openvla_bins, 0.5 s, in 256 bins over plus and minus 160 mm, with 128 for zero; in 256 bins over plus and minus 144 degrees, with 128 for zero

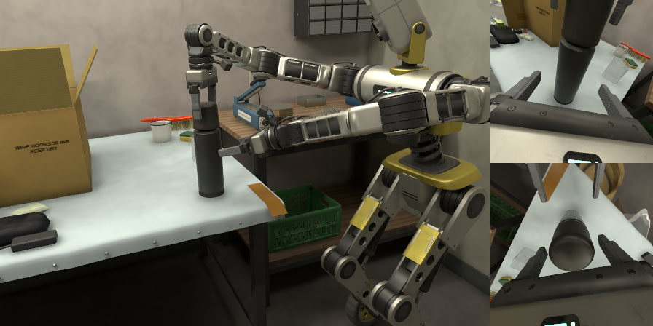R -114 -150 1125, 5 94 35, -31 34 -89, 98. L -32 -47 1119, -84 16 52, 45 -32 83, 110. Camera 500, -5 -94 -34

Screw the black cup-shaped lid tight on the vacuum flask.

128 128 128 126 93 115 227 128 128 128 128 128 128 255
